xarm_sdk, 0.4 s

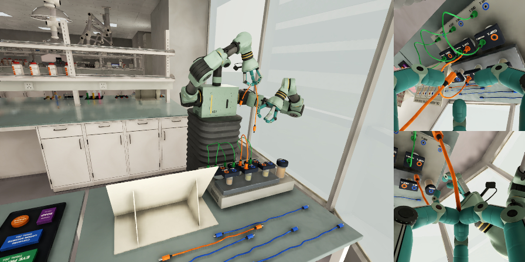R 339 80 558, 3 42 -91, 7 91 42, 0, tips 0 -8 133, 7 4 133, -5 5 132. L 395 131 365, -4 -54 -84, 7 84 -55, 40, tips 0 28 133, 24 -14 133, -25 -14 133. Base. Camera 1248 -634 658, -87 36 -33, 37 93 4
right.set_servo_cartesian([338.9, 79.9, 558.2, 155.4, -0.1, 175.4])
right.set_gripper_position(0)
right.move_thumb(0.0, -7.9, 132.8)
right.move_index(7.4, 4.0, 132.6)
right.move_middle(-4.6, 5.4, 132.2)
left.set_servo_cartesian([395.4, 130.9, 364.9, -146.9, 0.0, 175.6])
left.set_gripper_position(240)
left.move_thumb(0.0, 27.9, 132.7)
left.move_index(24.2, -13.9, 132.6)
left.move_middle(-24.6, -14.0, 132.6)
base.move(0.0, 0.0, 0.0)

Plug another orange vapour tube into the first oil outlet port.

right.set_servo_cartesian([337.8, 100.5, 558.9, 155.1, 0.0, 175.4])
right.set_gripper_position(70)
right.move_thumb(0.0, 8.8, 118.3)
right.move_index(-14.8, -8.6, 110.2)
right.move_middle(14.4, -8.4, 110.4)
left.set_servo_cartesian([395.5, 130.6, 364.9, -147.0, 0.0, 175.6])
left.set_gripper_position(241)
left.move_thumb(0.0, 28.4, 132.7)
left.move_index(24.3, -13.9, 132.5)
left.move_middle(-24.7, -14.0, 132.6)
